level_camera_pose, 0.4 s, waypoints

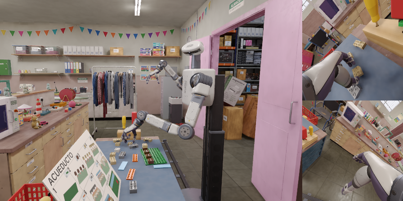R 19 70 1882, 0 100 0, -100 0 -7, 96, tips 15 -12 123, 21 106 124, 4 106 125, -13 107 122, -28 104 102. L -156 475 1297, 0 100 0, 99 0 -11, 42, tips 15 -19 124, 23 -75 125, 6 -75 125, -10 -41 66, -21 -39 60. Base. Camera 522, 0 13 99, 100 0 0
R505518721500600500400500493096t500500500i500500500m500500500r500500500l500500500 L461619574500600500599500489042t500500500i500500500m500500500r500500500l500500500 B500500500

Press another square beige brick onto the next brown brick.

L461622574500600500600500490038t500498500i500502500m500502500
